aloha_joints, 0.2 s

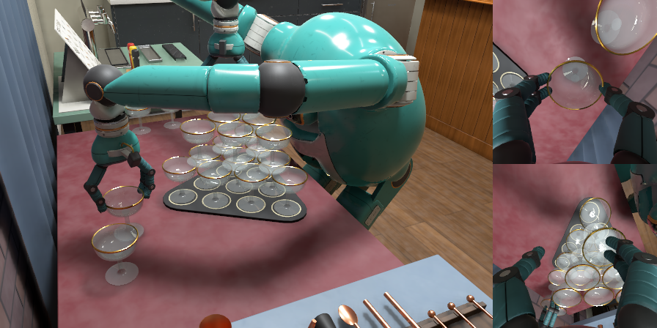R joints 146 70 -76 139 124 -85 -37, 298 -108 945, 1 1 -100, -73 68 0, 92, tips 0 -55 145, 12 54 147, -12 53 147. L joints 127 38 -88 59 -77 86 55, 639 57 828, 0 0 -100, 99 12 0, 72, tips 0 46 145, 12 -43 146, -12 -43 146. Torso joints 327. Base. Camera 803 760 1290, -48 -73 -49, -84 54 1
[2.211, 0.660, -1.532, 1.036, -1.343, 1.499, 0.965, 0.57, 0.000, 0.046, 0.145, 0.012, -0.043, 0.146, -0.012, -0.043, 0.146, 2.551, 1.229, -1.330, 2.428, 2.165, -1.475, -0.651, 0.73, 0.000, -0.055, 0.145, 0.012, 0.054, 0.147, -0.012, 0.053, 0.147, 0.327, 0.000, 0.000, 0.000]

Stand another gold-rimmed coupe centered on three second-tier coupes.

[2.275, 0.671, -1.512, 1.023, -1.312, 1.570, 0.960, 0.45, 0.000, 0.037, 0.145, 0.012, -0.036, 0.146, -0.012, -0.035, 0.146, 2.496, 1.390, -1.357, 2.433, 2.127, -1.517, -0.720, 0.74, 0.000, -0.057, 0.145, 0.012, 0.054, 0.147, -0.012, 0.054, 0.147, 0.328, 0.000, 0.000, 0.000]
